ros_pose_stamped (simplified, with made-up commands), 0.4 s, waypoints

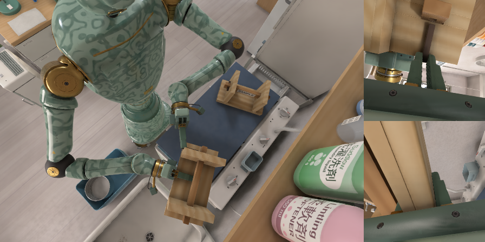R 583 -172 1085, 89 45 0, 0 1 -100, 26. L 472 -114 1158, 73 -68 -1, 1 -1 100, 9. Base. Camera 501 -222 1776, -15 26 -95, 73 68 7
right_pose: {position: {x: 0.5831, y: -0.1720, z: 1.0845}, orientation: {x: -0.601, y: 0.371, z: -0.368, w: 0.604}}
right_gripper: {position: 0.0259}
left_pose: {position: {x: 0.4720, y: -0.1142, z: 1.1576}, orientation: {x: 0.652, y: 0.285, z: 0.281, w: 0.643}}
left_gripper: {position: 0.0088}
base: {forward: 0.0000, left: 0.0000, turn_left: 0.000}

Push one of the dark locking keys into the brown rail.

right_pose: {position: {x: 0.5825, y: -0.1717, z: 1.0864}, orientation: {x: -0.600, y: 0.369, z: -0.370, w: 0.605}}
right_gripper: {position: 0.0158}
left_pose: {position: {x: 0.4764, y: -0.1161, z: 1.1605}, orientation: {x: 0.654, y: 0.282, z: 0.278, w: 0.645}}
left_gripper: {position: 0.0000}
base: {forward: 0.0001, left: 0.0001, turn_left: 0.000}
